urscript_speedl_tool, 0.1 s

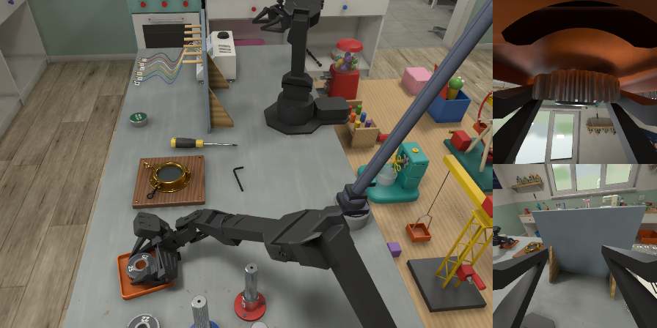R 52 486 1251, -90 21 -39, -39 4 92, 66. L -246 749 480, -80 55 -22, 27 1 -96, 65. Camera 770, 1 66 75, 100 -1 0

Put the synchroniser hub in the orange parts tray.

speedl(in_tool([0.000, 0.000, 0.000, 0.00, 0.00, 0.00]), a=5) # right
rq_move(0) # right
speedl(in_tool([0.000, 0.000, 0.000, 0.00, 0.00, 0.00]), a=5) # left
rq_move(21) # left
